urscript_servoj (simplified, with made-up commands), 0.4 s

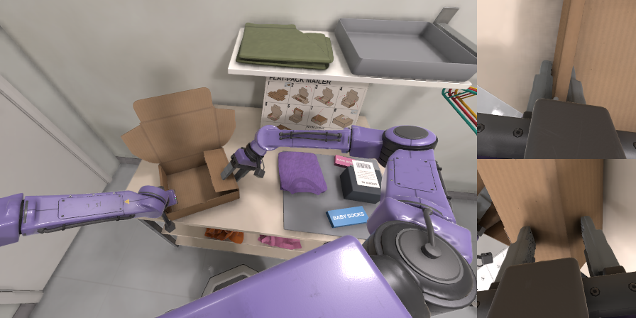R joints 78 58 79 106 -54 -53 46, 466 -121 866, 0 63 -78, 0 -78 -63, 55. L joints 99 34 48 115 -116 -64 118, 482 129 809, 45 0 -89, -1 -100 0, 13. Torso joints 763. Base. Head -20 54. Camera 116 -26 1470, 56 -20 -81, -34 -94 0
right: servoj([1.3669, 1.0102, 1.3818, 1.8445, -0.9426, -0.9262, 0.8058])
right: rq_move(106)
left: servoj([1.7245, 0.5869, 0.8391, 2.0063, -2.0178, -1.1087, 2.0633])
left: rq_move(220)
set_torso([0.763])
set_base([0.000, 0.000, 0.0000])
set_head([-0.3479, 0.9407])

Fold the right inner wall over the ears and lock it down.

right: servoj([1.5532, 0.8187, 1.1624, 1.9499, -1.5388, -1.0319, 1.4715])
left: servoj([1.7015, 0.5832, 0.8340, 1.9873, -2.0510, -1.0929, 2.0703])
left: rq_move(254)
set_torso([0.762])
set_head([-0.3504, 0.9396])
